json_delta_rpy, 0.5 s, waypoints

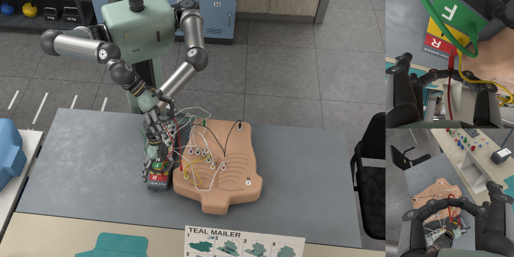R 719 -72 511, 54 52 -67, 64 -76 -8, 0, tips 0 -10 129, 23 77 145, 0 4 132, -23 78 145. L 667 -131 95, 50 -7 -86, 9 100 -3, 1, tips 0 11 130, 23 -79 145, 0 -7 131, -23 -78 145. Base. Camera 1515 -292 1571, -56 21 -81, 37 93 -2

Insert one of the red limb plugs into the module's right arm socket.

{"right": {"position": {"x": 0.5, "y": 0.4, "z": -13.5}, "rotation": {"roll": 0.0, "pitch": -0.1, "yaw": 0.0}, "thumb": {"thumb_x": 0.0, "thumb_y": 11.8, "thumb_z": -8.7}, "index": {"index_x": 0.0, "index_y": -0.1, "index_z": 0.1}, "middle": {"middle_x": 0.0, "middle_y": -20.8, "middle_z": -16.2}, "ring": {"ring_x": 0.0, "ring_y": -0.1, "ring_z": 0.1}}, "left": {"position": {"x": 0.9, "y": -0.7, "z": -9.3}, "grip": 0.00, "thumb": {"thumb_x": 0.0, "thumb_y": -12.3, "thumb_z": -8.7}, "index": {"index_x": 0.0, "index_y": -0.2, "index_z": 0.0}, "middle": {"middle_x": 0.0, "middle_y": 20.9, "middle_z": -15.2}, "ring": {"ring_x": 0.0, "ring_y": -0.1, "ring_z": -0.1}}, "base": {"forward": 0.1, "left": 0.1, "turn_left": 0.0}}
